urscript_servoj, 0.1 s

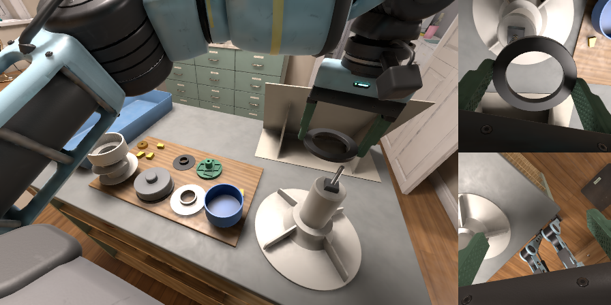R joints 154 61 -95 106 -66 109 -97, 439 -332 308, 0 0 -100, -57 -82 0, 110. L joints 144 2 -91 71 113 -98 -116, 508 -37 277, 0 1 -100, 10 100 1, 86. Torso joints 367. Base. Head 23 42. Camera 206 32 475, 69 28 -67, 38 -92 0
servoj([2.6948, 1.0591, -1.6533, 1.8457, -1.1562, 1.9105, -1.6860]) # right
rq_move(0) # right
servoj([2.5138, 0.0425, -1.5950, 1.2373, 1.9661, -1.7076, -2.0254]) # left
rq_move(56) # left
set_torso([0.367])
set_base([0.000, 0.000, 0.0000])
set_head([0.3930, 0.7331])

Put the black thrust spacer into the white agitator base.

servoj([2.6941, 1.0581, -1.6537, 1.8456, -1.1563, 1.9096, -1.6854]) # right
servoj([2.5079, -0.0184, -1.5843, 1.2205, 1.9638, -1.6983, -2.0697]) # left
rq_move(62) # left
